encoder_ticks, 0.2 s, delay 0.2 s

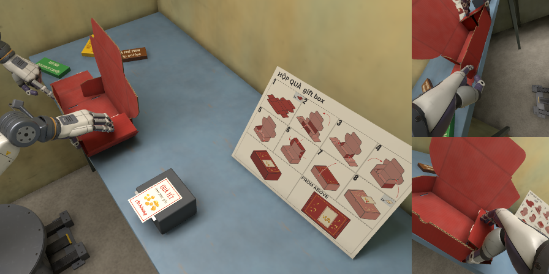R joints 9 23 -17 110 18 -58 16, 565 -174 879, 25 14 -96, 95 17 27, 91, tips 16 -5 125, 21 100 126, 4 101 125, -12 100 121, -28 100 105. L joints -2 15 -7 117 31 -84 -26, 428 174 822, -6 6 -100, -73 67 8, 0, tips 38 -83 86, 28 -143 97, 6 -40 64, -9 -38 59, -21 -37 54. Torso joints 748. Camera 572 -894 1604, 30 58 -76, 89 -46 -1
2154,2312,1852,3300,2252,1389,2234,91,16,-5,125,21,100,126,4,101,125,-12,100,121,-28,100,105,2030,2220,1968,3378,2398,1092,1749,0,38,-83,86,28,-143,97,6,-40,64,-9,-38,59,-21,-37,54,748

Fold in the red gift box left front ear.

2163,2311,1846,3282,2262,1375,2230,74,15,-5,125,21,97,126,4,93,126,-12,100,121,-28,100,105,2192,2229,1904,3192,2504,1084,1595,0,39,-83,86,23,-144,97,6,-40,64,-9,-38,59,-21,-37,55,747
